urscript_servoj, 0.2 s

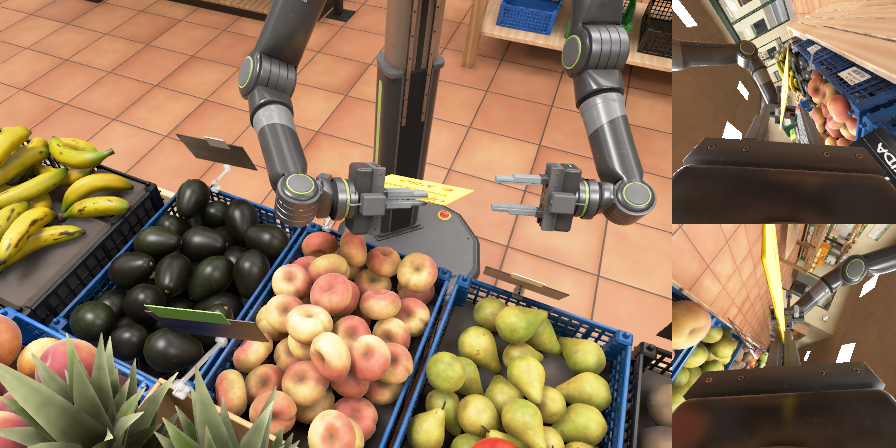R joints 4 33 81 111 -85 -32, 441 -252 284, 13 97 -21, -45 24 86, 1. L joints 38 -9 31 78 -101 -52, 458 -99 256, -48 -87 -4, 44 -20 -88, 40. Torso joints 888. Camera 941 -562 880, -63 20 -75, 33 94 -2
servoj([0.0655, 0.5680, 1.4216, 1.9315, -1.4902, -0.5519]) # right
rq_move(253) # right
servoj([0.6650, -0.1603, 0.5438, 1.3600, -1.7626, -0.9075]) # left
rq_move(163) # left
set_torso([0.888])

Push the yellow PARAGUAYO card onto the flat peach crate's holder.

servoj([-0.0145, 0.6974, 1.5183, 1.9448, -1.4546, -0.5883]) # right
rq_move(255) # right
servoj([0.6649, -0.1594, 0.5439, 1.3606, -1.7632, -0.9081]) # left
